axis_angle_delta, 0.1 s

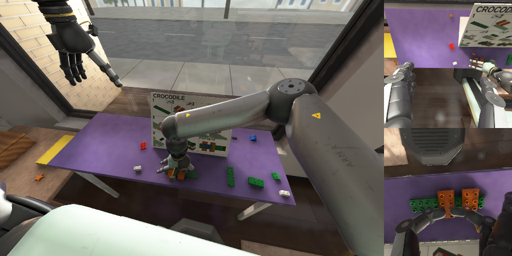R 376 125 24, 0 0 -100, -6 100 0, 6, tips 0 -13 129, 23 103 129, 0 11 131, -23 102 130. L 453 406 410, 0 0 -100, 0 -100 0, 126, tips 0 76 145, 23 -74 147, 0 -74 147, -23 -74 147. Base. Camera 131 19 610, 66 14 -73, 21 -98 0

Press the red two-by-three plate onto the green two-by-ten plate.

right position: 0.1 0.0 0.0; gripper: 0.7; thumb: 0.0 0.0 0.0; middle: 0.0 0.0 0.0; ring: 0.0 0.1 -0.1
left position: 0.0 0.0 0.0; rotation: 0.36 0.93 -0.03 0.1
base: 0.0 0.0 0.0
